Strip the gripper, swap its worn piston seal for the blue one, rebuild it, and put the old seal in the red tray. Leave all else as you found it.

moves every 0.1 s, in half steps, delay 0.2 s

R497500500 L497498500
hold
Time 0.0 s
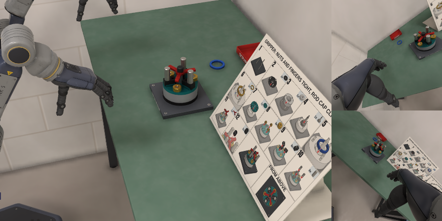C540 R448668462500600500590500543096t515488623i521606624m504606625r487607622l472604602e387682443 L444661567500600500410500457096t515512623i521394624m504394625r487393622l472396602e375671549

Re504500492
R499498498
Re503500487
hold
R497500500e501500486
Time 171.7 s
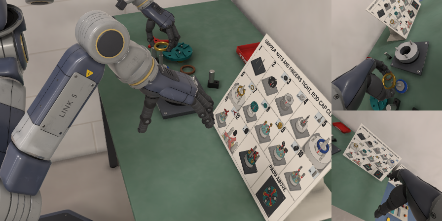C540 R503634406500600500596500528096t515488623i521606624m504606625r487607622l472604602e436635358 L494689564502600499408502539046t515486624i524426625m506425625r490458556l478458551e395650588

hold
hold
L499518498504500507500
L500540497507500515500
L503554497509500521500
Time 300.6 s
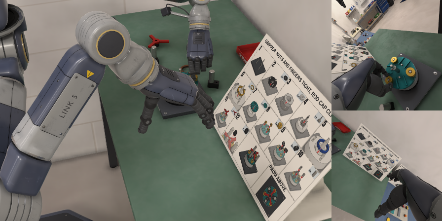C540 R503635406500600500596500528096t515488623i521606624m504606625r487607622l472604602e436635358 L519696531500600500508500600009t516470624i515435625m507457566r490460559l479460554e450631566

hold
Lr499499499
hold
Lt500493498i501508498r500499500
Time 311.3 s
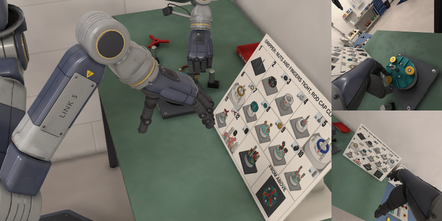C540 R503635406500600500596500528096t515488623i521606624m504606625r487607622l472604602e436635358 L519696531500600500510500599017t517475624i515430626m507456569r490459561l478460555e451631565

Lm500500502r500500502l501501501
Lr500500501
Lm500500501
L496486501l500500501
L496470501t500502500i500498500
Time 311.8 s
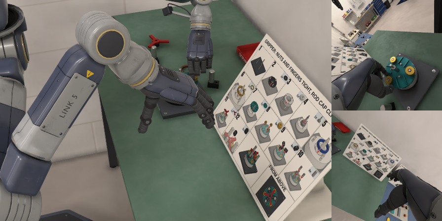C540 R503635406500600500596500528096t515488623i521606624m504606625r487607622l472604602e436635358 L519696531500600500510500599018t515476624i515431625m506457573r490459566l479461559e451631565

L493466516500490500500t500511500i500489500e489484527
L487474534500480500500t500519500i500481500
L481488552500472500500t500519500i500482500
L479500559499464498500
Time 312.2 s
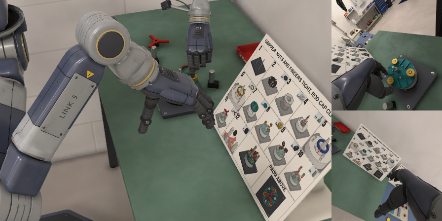C540 R503635406500600500596500528096t515488623i521606624m504606625r487607622l472604602e436635358 L519691532500600500507500600022t515479625i515427626m506457574r490460566l479461560e450629568

L477508563499462498500
L477508563499462498500e443510547
L476510562500462500500
L476510562500464500500
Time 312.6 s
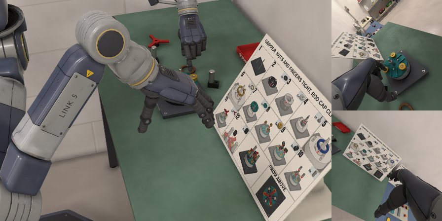C540 R503634406500600500596500528096t515488623i521606624m504606625r487607622l472604602e436635358 L515690544500600500482500598049t515497625i515410626m506457574r490460566l479461560e438631580

L478512562500464500500
L478514562500462500500e446508526
L477514560500462500500e449506524
L477512563500464500500e448508519
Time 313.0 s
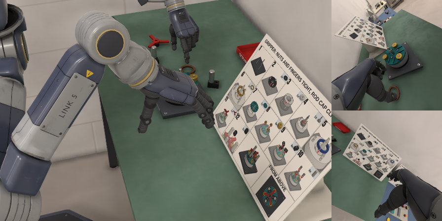C540 R503634406500600500596500528096t515488623i521606624m504606625r487607622l472604602e436635358 L509693559500600500452500588050t515498624i515410626m506457574r490460566l479461560e425634588

L477512563499464498500e450510515
L477512560499462498500e452508514
L477512560500462500500
L478514562500462500500
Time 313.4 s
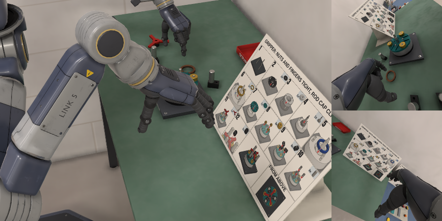C540 R503634406500600500596500528096t515488623i521606624m504606625r487607622l472604602e436635358 L505697573501600499429501571050t515498625i515410626m506457574r490460566l479461560e413635593

L478514562500462500500
L477512560500464500500e464500506
L477512560500464500500e467496507
L478512562502462499500
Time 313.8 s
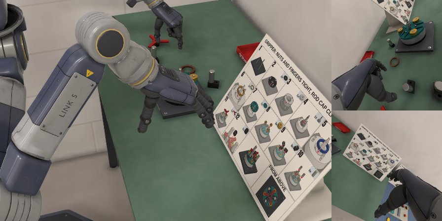C540 R503634406500600500596500528096t515488623i521606624m504606625r487607622l472604602e436635358 L500700587501600499412501547050t515498625i515410626m506457574r490460566l479461560e403637595

L478512562502462499500
L479512559500464500500
L481512552500468500500
L485508541500472500500e487494503
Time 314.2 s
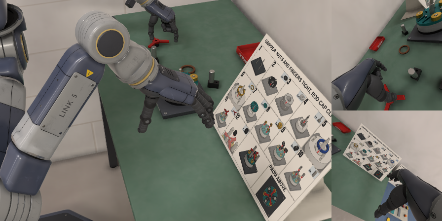C540 R503634406500600500596500528096t515488623i521606624m504606625r487607622l472604602e436635358 L495703600501600500402501521050t515498625i515410626m506457574r490460566l479461560e395637595

L491504523500484500500
L493500511
L497500503
hold
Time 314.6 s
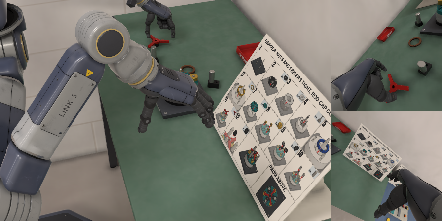C540 R503634406500600500596500528096t515488623i521606624m504606625r487607622l472604602e436635358 L493704608501600499400501504050t515498625i515410626m506457574r490460566l479461560e392637596

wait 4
L499498498
hold
L499498498
hold
hold
L497512500500498500500
L497524500
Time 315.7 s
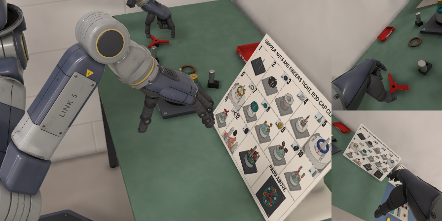C540 R503634406500600500596500528096t515488623i521606624m504606625r487607622l472604602e436635358 L493704608501600500400501505050t515498625i515410626m506457574r490460566l479461560e392637596

L497524497
L499518498502500499500
L497510500
hold
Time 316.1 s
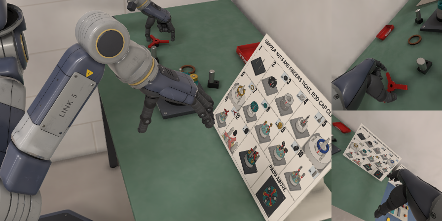C540 R503634406500600500596500528096t515488623i521606624m504606625r487607622l472604602e436635358 L493708608501600499400501504050t515498625i515410626m506457574r490460566l479461560e392639595

hold
Lt500496500i500503500
Li500504500
Lt500496500
Lt500496500i500504500
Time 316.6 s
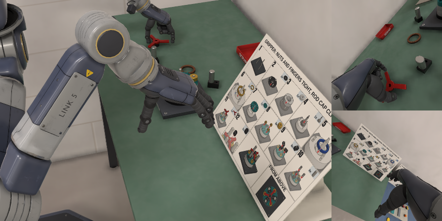C540 R503634406500600500596500528096t515488623i521606624m504606625r487607622l472604602e436635358 L492710608501600500400501504049t515497625i515410626m506457574r490460566l479461560e392640594

Lt500496500i500504500
Lt500496500i500504500
Lt500496500i500504500
Li500499500
Li500503500l500500499
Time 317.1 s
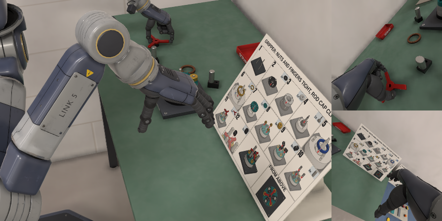C540 R503634406500600500596500528096t515488623i521606624m504606625r487607622l472604602e436635358 L493710608501600500400501504040t515491624i515416626m506457574r490460566l479461560e392640594

Lt500494500i500507500m500500497r500500497l501500497
hold
Lt500493500i501508500m500500497r500500497
Li501507499m500500497r500500497l500500497
Lm500500497
Lm500500497r500500497
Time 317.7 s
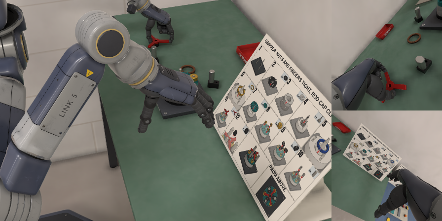C540 R503634406500600500596500528096t515488623i521606624m504606625r487607622l472604602e436635358 L493710608501600500400501504038t515490625i515418626m506457571r490460563l479461557e392640594

L497496500m500500497r500500497l501499498
L497486500
L499474496m500499498r500499498l500499499
L505456475500498500500e499468514
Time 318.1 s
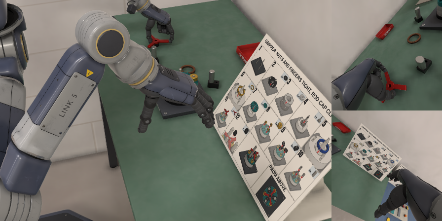C540 R503634406500600500596500528096t515488623i521606624m504606625r487607622l472604602e436635358 L492710608501600500400501504038t515490625i515418625m506457567r490460560l479461554e392640594

L512444449500494500500
L517446424500492500500t501492499m500500499r500499499l500499499
L520452408500490500500
L522462401498488501500
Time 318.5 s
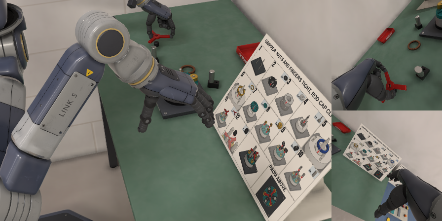C540 R503634407500600500596500528096t515488623i521606624m504606625r487607622l472604602e436635358 L493703604501600500400501502038t515490625i515418625m506456565r490459558l479460553e391634597

L524470400498488501500e540490501
L524474397500488500500e549498496
L523474398500488500500e556506490
L523474398500488500500e563510485
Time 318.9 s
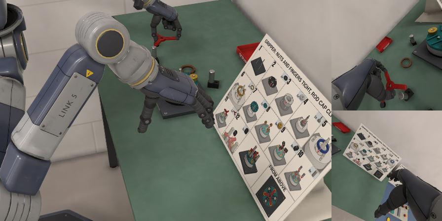C540 R503634406500600500596500528096t515488623i521606624m504606625r487607622l472604602e436635358 L499693584501600500400501494038t515490624i515418625m506456565r490458558l478459552e397630598

L523474398500488500500e569510480
L524474397497488500500e576508473
L524474397497488500500e581506467
L523474398500488500500e586502460
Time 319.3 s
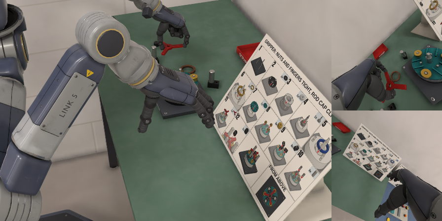C540 R503634406500600500596500528096t515488623i521606624m504606625r487607622l472604602e436635358 L505687560501600501401501484038t515490624i515418625m506456565r490458558l478459552e410632595

L521476403500488500500e586498453
L518488418500490500500e571500454
L512502439500494500500e552504460
L505508468500496500500
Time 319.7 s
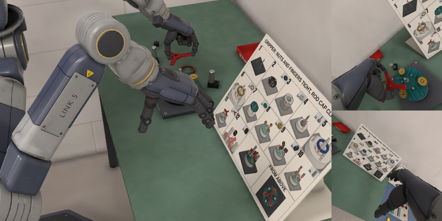C540 R503634406500600500596500528096t515488623i521606624m504606625r487607622l472604602e436635358 L511682537501600500403501475038t515490624i515418625m506456565r490458558l478459552e428632587

L501510492
hold
L497502503
hold
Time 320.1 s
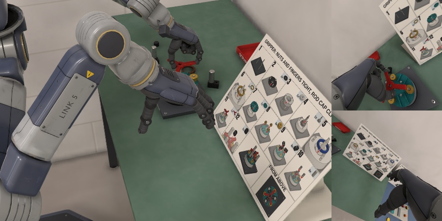C540 R503635406500600500596500528096t515488623i521606624m504606625r487607622l472604602e436635358 L513683529501600501404501472038t515490624i515418625m506456565r490458558l478459552e435633581

hold
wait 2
L497500503
hold
hold
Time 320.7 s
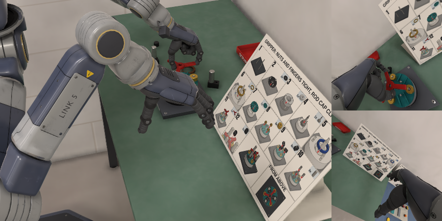C540 R503635406500600500596500528096t515488623i521606624m504606625r487607622l472604602e436635358 L513684529501600500404501472038t515490624i515418625m506456565r490458558l478459552e435634581

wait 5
L498500501503500500500
L500502500507498502500
L500504500508498504500
L500506500
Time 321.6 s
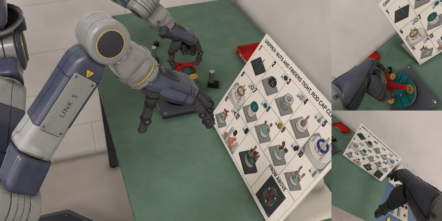C540 R503635406500600500596500528096t515488623i521606624m504606625r487607622l472604602e436635358 L513684529501600501404501472038t515490624i515418625m506456565r490458558l478459552e435634581

L498510501
L497510503
L497510503
L496510501
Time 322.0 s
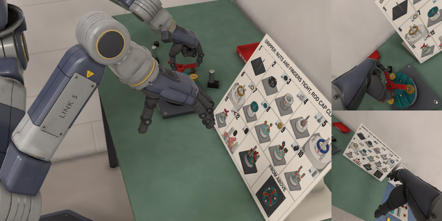C540 R503635406500600500596500528096t515488623i521606624m504606625r487607622l472604602e436635358 L513686529499600505404500471038t515490624i515418625m506456565r490458558l478459552e437633580

L497510500
L498510501
L498510501t502493500i500507500
L498506501
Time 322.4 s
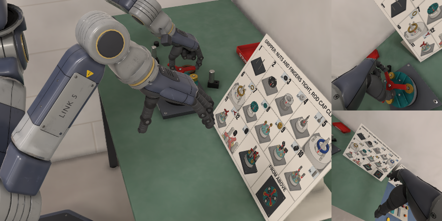C540 R503635406500600500596500528096t515488623i521606624m504606625r487607622l472604602e436635358 L513688529499600505404500471038t515490624i515418625m506456565r490458558l478459552e436635579

hold
hold
Lt500495500i500504500
Lt500499500i500501500
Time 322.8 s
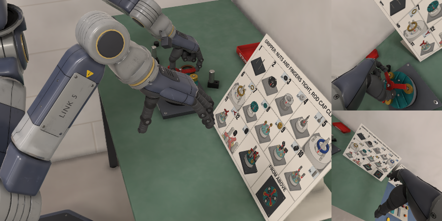C540 R503635406500600500596500528096t515488623i521606624m504606625r487607622l472604602e436635358 L513690529499600505404501471038t517490624i515418625m506456565r490458558l478459552e436636579

Lt500501500i500499500
L496500501t500503500i500498500
Lt500504500i500496500
Lt500505500i500494500m500500501r500500501l500500501
Lm500501505r500500503l500501504
Lt499502500m500500506r500501504l500501503
Lm500500506
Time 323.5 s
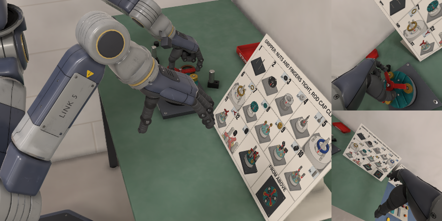C540 R503635406500600500596500528096t515488623i521606624m504606625r487607622l472604602e436635358 L513690529499600505404501471045t516494624i515413625m506456565r490458558l478459552e436636579

Lm500500505r500500502l500500502
Lr500500502
hold
Lm500500501r500500502l500500502
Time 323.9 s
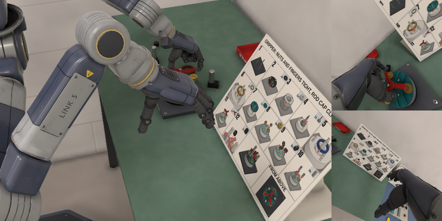C540 R503635406500600500596500528096t515488623i521606624m504606625r487607622l472604602e436635358 L513690529499600505404501471048t516496624i515410625m506456571r490459561l478460555e436636579

Lr500500502
hold
L498492501r500501502l501501502
L498474501e507482505
L503460503500502500500t500494500i501506500
L510462510499504498500t500488500i501512500
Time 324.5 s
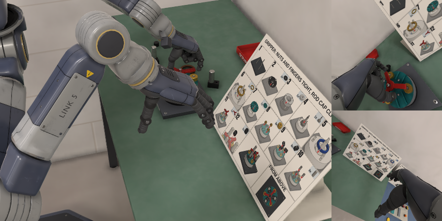C540 R503635406500600500596500528096t515488623i521606624m504606625r487607622l472604602e436635358 L513689529499600505404500471048t515496624i515410625m506457574r490459565l478460559e436636579

L521474516499508498500t500488500i500512500
L530488524499512498500t500489500i500512500
L538498528496514498500t500491500i500511500
L540508529496514498500t500491500i500505500
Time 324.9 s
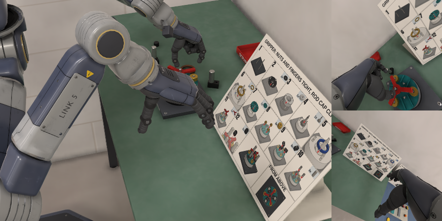C540 R503635406500600500596500528096t515488623i521606624m504606625r487607622l472604602e436635358 L516682531500600505403501474033t515487624i515420625m506457574r490460566l479461560e437631581

L537514529497512497500t500497500i500505500e500500500
L533522525497510497500t500497500e502500499
L531526521497510497500t500500499
L527532520499510498500t500494499i500506499m500500498r500500498l500500498
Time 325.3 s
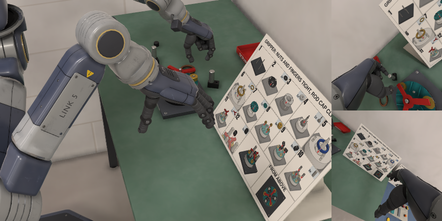C540 R503635406500600500596500528096t515488623i521606624m504606625r487607622l472604602e436635358 L525684537501600502401501484019t515477624i515429625m506457574r490460566l479461560e436631582

L524534519499510498500t500501500i499500500m500500501r499500500l500500499
L522534518497508497500t500497500i500504499m500500499r500500499
L518528516497506497500t500501501i500498501m500500501r500500501l500500501
L510516510499504498500i500499500
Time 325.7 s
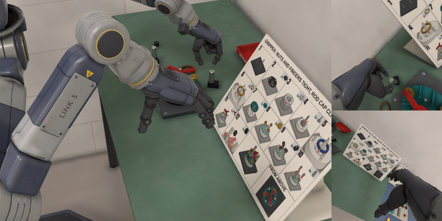C540 R503635406500600500596500528096t515488623i521606624m504606625r487607622l472604602e436635358 L532691541502600501400502492014t515474624i515434625m506457573r490460565l479461559e437633580

L503506503
hold
L497500500
hold
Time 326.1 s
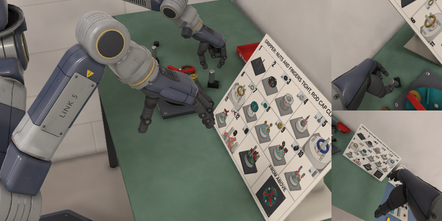C540 R503635406500600500596500528096t515488623i521606624m504606625r487607622l472604602e436635358 L535695543503600500400503495016t515475625i515432625m506457574r490460566l478461560e437635579

hold
L497510503
L495520504
L496522501
L497520500
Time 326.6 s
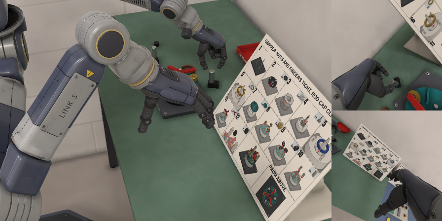C540 R503635406500600500596500528096t515488623i521606624m504606625r487607622l472604602e436635358 L535696543503600500400503495016t515475625i515432625m506457574r490460566l478461560e437635579

L497516500e505500496
L498510501
L498504501
hold
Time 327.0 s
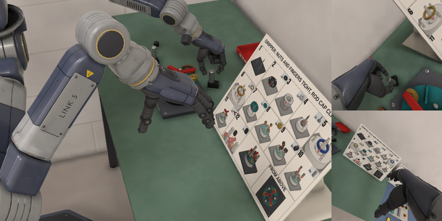C540 R503635406500600500596500528096t515488623i521606624m504606625r487607622l472604602e436635358 L534701543503600500400503495016t515475625i515432625m506457574r490460566l478461560e437637578

hold
Lt500495500i500503500
Lt500494500i500504500
Lt500494500i500504500
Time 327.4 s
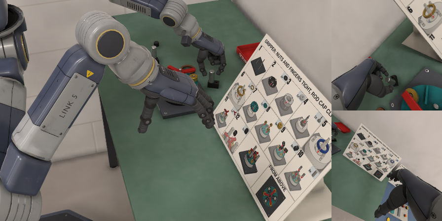C540 R503635406500600500596500528096t515488623i521606624m504606625r487607622l472604602e436635358 L535702543503600500400503495016t515475625i515432625m506457574r490460566l478461560e437637578

Lt500495500i500504500
Lt500495500i500504500
Lt500495500i500504500
Lt500500499i500505500
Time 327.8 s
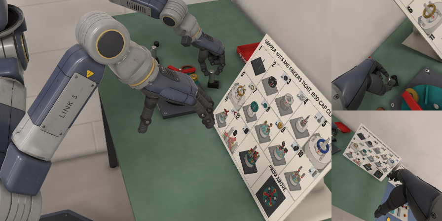C540 R503635406500600500596500528096t515488623i521606624m504606625r487607622l472604602e436635358 L535702543503600500400503495007t515469625i515436625m506457574r490460566l478461560e437637578

Lt500495498i500504499
Lt500490497i501508497m500500498r500499498l501500498
Lt501485496i502512496m500500497r500500497
Ll501500497
Li502512496m500500497r500500497l501500497
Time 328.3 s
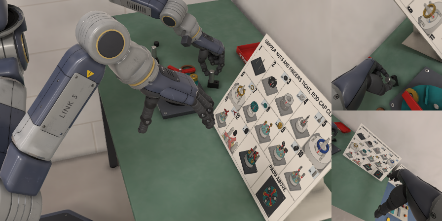C540 R503635406500600500596500528096t515488623i521606624m504606625r487607622l472604602e436635358 L535702543503600500400503495005t515467624i515439625m506457573r490460565l479461559e437637578

Lm500500497r500500497
Lm500500497r500500497l500500498
Lm500500497r500500497l500500498
L498496501
L498490501m500500497r500499497l500499498
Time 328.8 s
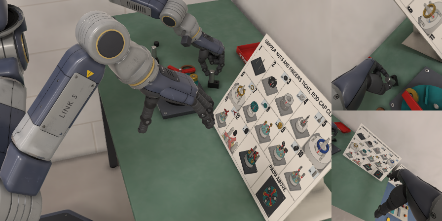C540 R503635406500600500596500528096t515488623i521606624m504606625r487607622l472604602e436635358 L535702543503600500400503495004t515466624i516439625m506456569r490460561l479461555e437637578

L496480501
L485456494502496499500m500500497l500499498
L474432488500492500500r499499499
L463418484500486500500e495470519
